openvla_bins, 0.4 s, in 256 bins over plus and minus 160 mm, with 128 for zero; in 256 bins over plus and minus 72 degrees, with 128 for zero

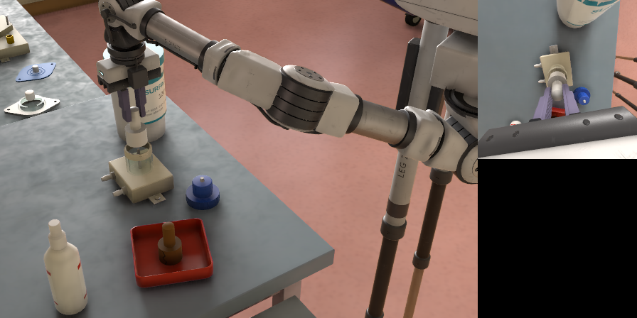R -208 -92 1274, 0 80 60, 81 -35 48, 20. Camera 845, 0 -81 -59

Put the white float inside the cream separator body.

128 138 135 128 128 128 39
